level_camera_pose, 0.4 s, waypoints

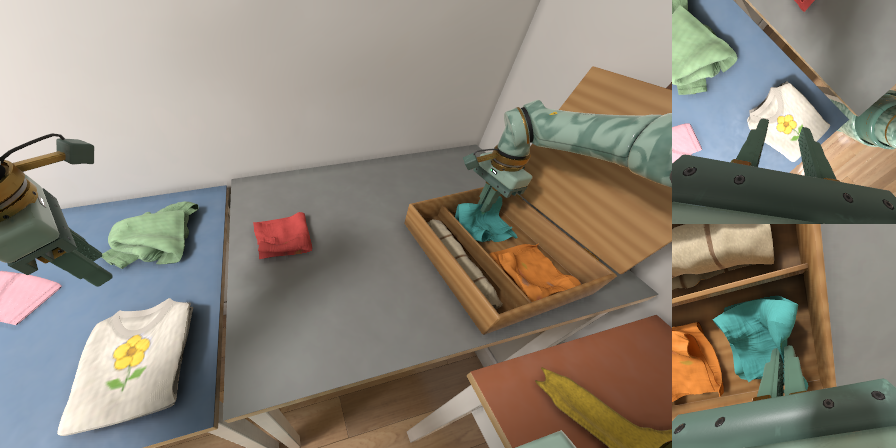R 374 447 501, 1 100 -1, -31 1 95, 4. L -332 300 214, 6 99 10, 70 3 -71, 40. Base. Head -14 46. Camera 504, 0 72 70, 100 0 0
R593612375501600499469501595004 L417575303506599510570503429040 B500500500 E500500

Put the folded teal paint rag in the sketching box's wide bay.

R592618378501600500469500595006 L417575303506599510569503428040 E501500
